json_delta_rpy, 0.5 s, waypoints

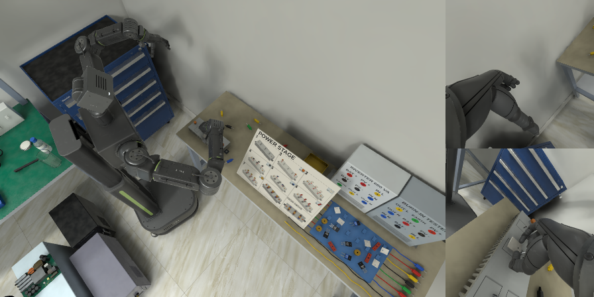R 433 -107 51, 8 -1 -100, -21 98 -2, 11, tips 15 23 91, 15 55 92, 5 38 54, -9 35 48, -18 34 44. L 448 331 312, 0 0 -100, -100 0 0, 81, tips 13 10 103, 18 -89 104, 3 -90 105, -11 -90 102, -24 -88 86. Base. Camera 180 -791 1211, 21 42 -88, 83 -55 -7

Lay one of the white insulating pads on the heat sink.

{"right": {"position": {"x": -0.6, "y": -0.6, "z": -3.7}, "grip": 0.00, "thumb": {"thumb_x": 0.1, "thumb_y": 4.1, "thumb_z": -2.0}, "index": {"index_x": 0.8, "index_y": -5.7, "index_z": -2.5}, "middle": {"middle_x": 0.0, "middle_y": 0.0, "middle_z": -0.1}, "ring": {"ring_x": -0.2, "ring_y": 0.2, "ring_z": -0.3}, "little": {"little_x": 0.3, "little_y": 0.0, "little_z": 0.0}}, "left": {"position": {"x": -0.1, "y": -0.1, "z": 0.1}, "rotation": {"roll": 0.1, "pitch": 0.0, "yaw": 0.0}}, "base": {"forward": 0.0, "left": -0.1, "turn_left": 0.0}}
